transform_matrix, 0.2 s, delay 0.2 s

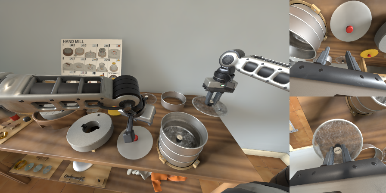R 343 -493 156, 1 -1 -100, 50 86 0, 23. L 378 -141 148, 31 -32 -90, 72 70 0, 52. Base. Camera 121 -36 453, 76 -34 -56, -40 -91 0
right matrix: -0.865 0.502 0.007 0.343 0.502 0.865 -0.005 -0.493 -0.008 -0.001 -1.000 0.156; gripper: 0.023
left matrix: -0.626 0.717 0.307 0.378 0.643 0.697 -0.318 -0.141 -0.442 -0.002 -0.897 0.148; gripper: 0.052
base: 0.000 0.000 0.000

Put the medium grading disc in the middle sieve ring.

right matrix: -0.913 0.408 0.001 0.321 0.408 0.913 0.003 -0.401 0.000 0.003 -1.000 0.179; gripper: 0.013
left matrix: -0.628 0.716 0.305 0.390 0.642 0.698 -0.316 -0.104 -0.439 -0.003 -0.898 0.091
